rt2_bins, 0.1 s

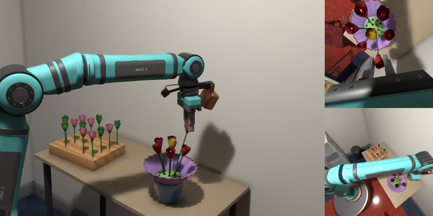R 580 -439 279, 1 -9 -100, 76 65 -5, 25. Base. Camera -539 -761 735, 88 34 -32, 38 -93 6

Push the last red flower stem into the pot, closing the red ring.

0 127 128 123 128 128 128 201 128 128 128
